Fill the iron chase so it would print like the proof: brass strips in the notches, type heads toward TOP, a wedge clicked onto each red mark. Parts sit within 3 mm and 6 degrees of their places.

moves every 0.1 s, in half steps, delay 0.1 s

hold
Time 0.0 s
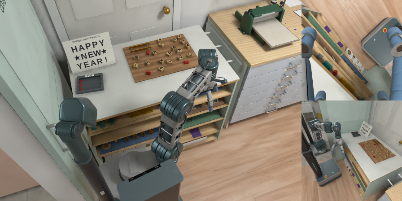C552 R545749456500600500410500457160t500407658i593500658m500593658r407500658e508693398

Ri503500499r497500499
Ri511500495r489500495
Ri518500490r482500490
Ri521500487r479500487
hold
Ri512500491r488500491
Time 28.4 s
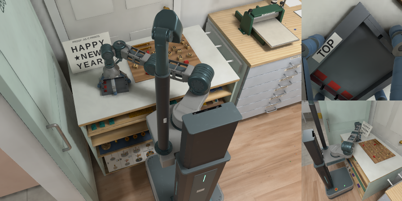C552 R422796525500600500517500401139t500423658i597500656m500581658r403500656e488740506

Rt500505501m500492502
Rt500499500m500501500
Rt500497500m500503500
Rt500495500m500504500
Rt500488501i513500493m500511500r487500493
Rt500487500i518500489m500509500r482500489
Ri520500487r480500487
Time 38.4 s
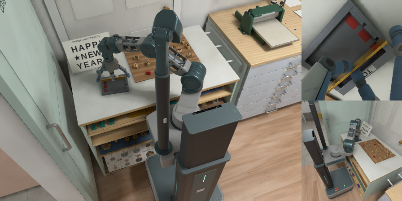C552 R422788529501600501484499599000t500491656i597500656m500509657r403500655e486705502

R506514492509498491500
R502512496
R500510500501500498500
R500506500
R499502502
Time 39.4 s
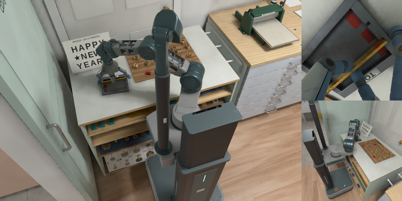C552 R422792529504600504483496599000t500491656i597500656m500509657r403500655e484706501

R500504500498498508500
R499504497499500506500m500472480
hold
R501500498499502502500
R501500498499504502500
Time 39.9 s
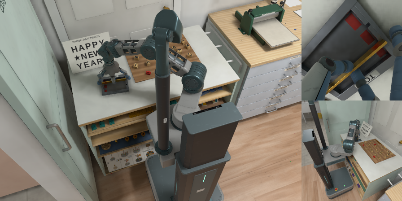C552 R422793529500600504483496599000t500491656i597500656m500509657r403500655e486706501

R501500498
R501500498500502500500
R501502498
R501502498500498500500
R502504501500496500500
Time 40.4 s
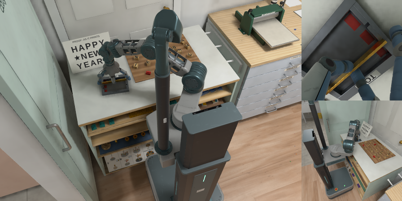C552 R422794529500600504484496599000t500491656i597500656m500509657r403500655e486706501

R502508501
R502510501500500500500
hold
hold
hold
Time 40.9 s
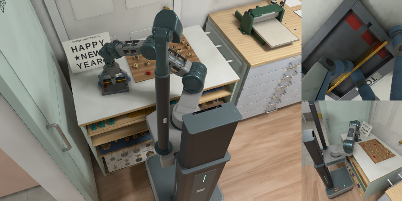C552 R422795529500600504484496599000t500491656i597500656m500509657r403500655e486706501

R500500500t500509495m500485491
Rt500501500m500501500
Rt500498500m500502500
Rt500496500m500504500
Rt500491499i508500496m500508499r492500496
Rt500491500i514500492m500508499r487500493
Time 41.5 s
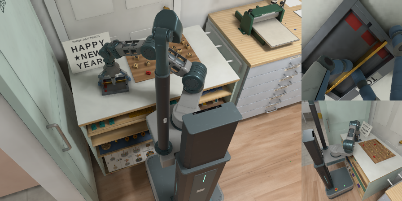C552 R422795529500600504484496599009t500486656i598500655m500514657r402500655e486706501

Rt500494501i515500491m500506500r481500489
Rt500498501i517500489
R500496500i513500490r486500490
R500490500i510500492
R500476500i506500495r493500494
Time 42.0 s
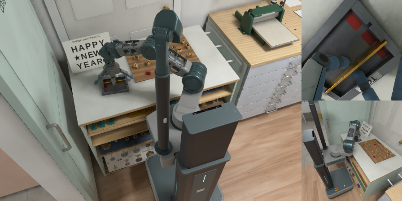C552 R422794529500600504484496599020t500480657i620500641m500519657r380500641e486706501

R500460500
R508456506
R522466518
R545470540498498499500e535492515
R569468564496498500500
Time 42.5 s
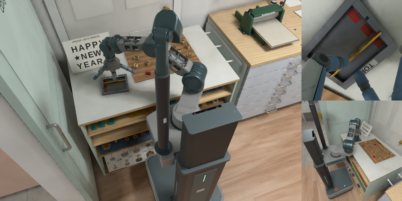C552 R427785533500600503483497598020t500480657i624500638m500519657r376500638e491702502

R583472584496496500500
R585482597496496498500
R578492602496496498500
R571496608498496499500
R562500612500496500500
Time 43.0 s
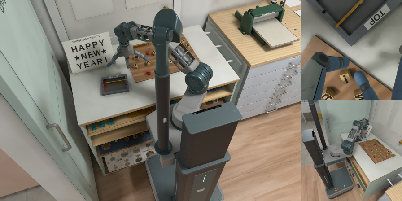C552 R448780558500600500479500598020t500480657i624500638m500520657r376500638e503701513

R554502615500496500500e510536561
R545502619502496501500
R536500624504496500500
R526500625509496500500
R516504624513496502500
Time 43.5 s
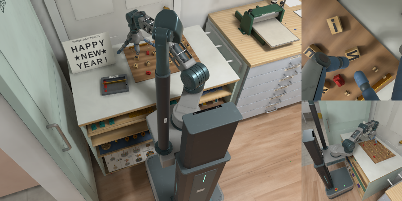C552 R459780590499600502475498597020t500480657i624500638m500520657r376500638e502711530

R508508616516496504500
R502514602520496505500
R497516577520498505500
R496516552516500504500
R494510529513500502500
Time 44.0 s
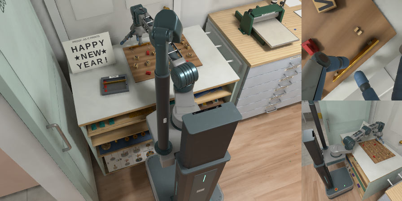C552 R461784614495599515473484595020t500480657i624500638m500520657r376500638e496721539

R494504512
hold
R500500500
hold
R500502500
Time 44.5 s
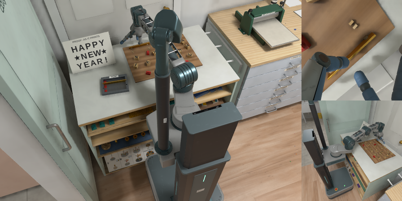C552 R460784615495598518473481594020t500480657i624500638m500520657r376500638e496722539

R500514500498498499500
R500526500496496498500
R500536500
R501538498496498500500e500524509
R503530499e504522506
